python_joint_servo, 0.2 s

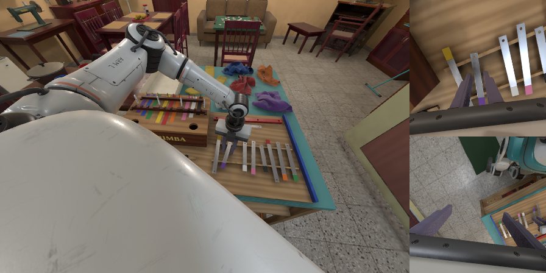R joints 5 136 27 103 -36 103 -151, 304 -319 496, 0 0 -100, 0 100 0, 128. L joints 94 37 -123 96 -90 59 80, 459 202 38, 0 0 -100, 37 -93 0, 29. Torso joints 379. Base. Head 42 52. Camera 126 51 581, 46 41 -78, 67 -74 0
right.servo_j([0.095, 2.369, 0.472, 1.806, -0.632, 1.796, -2.627])
right.gripper.move(0.128)
left.servo_j([1.635, 0.644, -2.139, 1.684, -1.572, 1.037, 1.401])
left.gripper.move(0.029)
torso.move(0.379)
base.move(0.000, 0.000, 0.000)
head.move(0.732, 0.901)

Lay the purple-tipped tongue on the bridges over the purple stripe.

left.servo_j([1.628, 0.643, -2.141, 1.680, -1.579, 1.030, 1.403])
head.move(0.730, 0.901)
